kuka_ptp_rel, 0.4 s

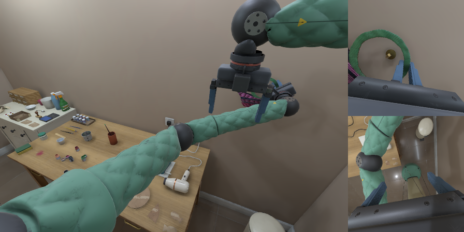R joints 118 29 -92 121 -63 88 -89, 543 23 703, 0 0 -100, 0 -100 0, 110. L joints 71 0 -67 64 -34 -64 -57, 1096 -166 622, 98 14 16, 0 -76 64, 15. Torso joints 887. Camera 150 32 917, 78 33 -53, 39 -92 -1

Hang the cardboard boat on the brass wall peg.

R: PTP_REL {A1 0.05, A2 -0.05, A3 0.03, A4 0.06, A5 0.03, A6 -0.01, A7 0.11}
L: PTP_REL {A1 -0.30, A2 -1.29, A3 -0.45, A4 -4.85, A5 -1.96, A6 2.68, A7 3.17}
L: GRIP(0.0)
